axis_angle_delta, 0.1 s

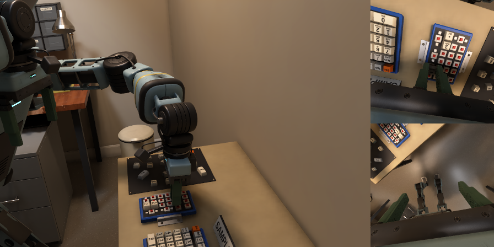R 351 -101 282, 0 0 -100, 0 -100 0, 110. L 600 15 47, -9 -4 -100, -39 92 0, 17. Base. Camera 801 -652 546, -22 89 -40, 98 21 -6

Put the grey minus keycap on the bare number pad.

right position: 0.0 0.0 0.0
left position: 0.0 0.0 -0.2; rotation: -0.14 -0.97 0.20 0.1; gripper: 1.4
base: 0.0 0.0 0.0
